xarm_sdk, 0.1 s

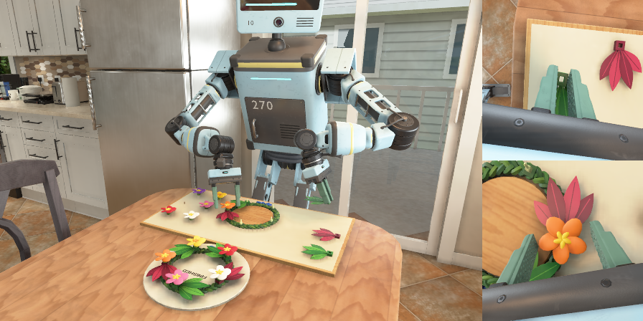R 501 -12 785, 36 29 -89, 62 -78 0, 64. L 392 304 821, 5 43 -90, 99 -13 -1, 14. Base. Camera 1418 502 1264, -85 -43 -29, -45 90 -1
right.set_servo_cartesian([501.1, -11.7, 785.0, -179.8, -27.6, 38.3])
right.set_gripper_position(496)
left.set_servo_cartesian([391.7, 303.6, 821.0, -179.4, -25.3, 82.2])
left.set_gripper_position(105)
base.move(0.0, 0.0, 0.0)

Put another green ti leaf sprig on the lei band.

right.set_servo_cartesian([500.6, -11.5, 791.0, -179.8, -27.6, 38.3])
left.set_servo_cartesian([391.0, 252.6, 820.7, -179.4, -25.3, 74.9])
left.set_gripper_position(94)
base.move(0.0, -0.1, 0.0)
